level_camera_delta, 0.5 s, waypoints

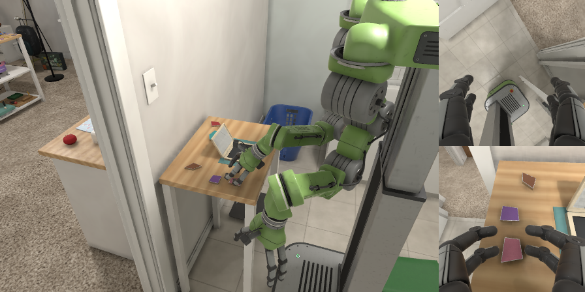R 19 765 917, -62 77 16, 25 0 97, 41, tips 18 -29 131, 18 28 131, -18 28 131, -18 -29 130. L 80 718 517, -20 98 4, -53 -14 84, 126, tips 18 74 147, 18 -74 147, -18 -74 147, -18 74 147. Base. Camera 1644, -2 57 82, 100 3 0

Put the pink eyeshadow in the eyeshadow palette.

R500529504500502500501t500500500i500500499m500500499r500500500 L500500500500500500500 B500500500
